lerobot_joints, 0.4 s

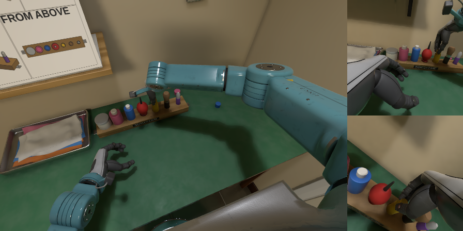R joints 74 22 -84 77 37 -66 69, 606 -105 856, -4 1 -100, 100 -7 -4, 10, tips 17 32 124, 21 55 124, 5 59 124. L joints -8 12 -25 121 2 -45 64, 408 49 834, 24 -70 -67, -95 -32 0, 52, tips 15 -14 124, 21 -81 126, 4 -80 125. Torso joints 317. Base. Head -20 53. Camera 135 -26 1364, 57 -21 -80, -34 -94 0
{"right_j1.pos": 73.5, "right_j2.pos": 21.7, "right_j3.pos": -84.5, "right_j4.pos": 76.8, "right_j5.pos": 37.5, "right_j6.pos": -66.0, "right_j7.pos": 69.0, "right_grip.pos": 11, "right_thumb_x.pos": 16.6, "right_thumb_y.pos": 32.2, "right_thumb_z.pos": 123.6, "right_index_x.pos": 20.7, "right_index_y.pos": 55.3, "right_index_z.pos": 124.3, "right_middle_x.pos": 5.4, "right_middle_y.pos": 59.4, "right_middle_z.pos": 124.4, "left_j1.pos": -7.8, "left_j2.pos": 11.8, "left_j3.pos": -24.8, "left_j4.pos": 120.7, "left_j5.pos": 1.8, "left_j6.pos": -44.7, "left_j7.pos": 64.4, "left_grip.pos": 54, "left_thumb_x.pos": 15.3, "left_thumb_y.pos": -13.5, "left_thumb_z.pos": 124.4, "left_index_x.pos": 21.5, "left_index_y.pos": -80.7, "left_index_z.pos": 125.7, "left_middle_x.pos": 4.2, "left_middle_y.pos": -80.2, "left_middle_z.pos": 125.3, "t1.pos": 316.9, "forward.pos": 0.0, "left.pos": 0.0, "turn_left.pos": 0.0, "pan.pos": -20.1, "tilt.pos": 52.7}

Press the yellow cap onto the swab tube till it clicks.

{"right_j1.pos": 73.1, "right_j2.pos": 21.5, "right_j3.pos": -84.6, "right_j4.pos": 76.2, "right_j5.pos": 37.2, "right_j6.pos": -65.5, "right_j7.pos": 69.0, "right_grip.pos": 0, "right_thumb_x.pos": 17.1, "right_thumb_y.pos": 60.2, "right_thumb_z.pos": 111.7, "right_index_x.pos": 19.8, "right_index_y.pos": 44.2, "right_index_z.pos": 119.9, "right_middle_x.pos": 5.1, "right_middle_y.pos": 42.3, "right_middle_z.pos": 115.3, "left_j1.pos": -7.8, "left_j2.pos": 11.8, "left_j3.pos": -24.8, "left_j4.pos": 120.7, "left_j5.pos": 1.8, "left_j6.pos": -44.7, "left_j7.pos": 64.4, "left_grip.pos": 54, "left_thumb_x.pos": 14.9, "left_thumb_y.pos": -13.2, "left_thumb_z.pos": 124.4, "left_index_x.pos": 21.4, "left_index_y.pos": -80.8, "left_index_z.pos": 125.7, "left_middle_x.pos": 4.3, "left_middle_y.pos": -79.9, "left_middle_z.pos": 125.2, "t1.pos": 316.9, "forward.pos": 0.0, "left.pos": -0.1, "turn_left.pos": 0.0, "pan.pos": -20.1, "tilt.pos": 52.7}
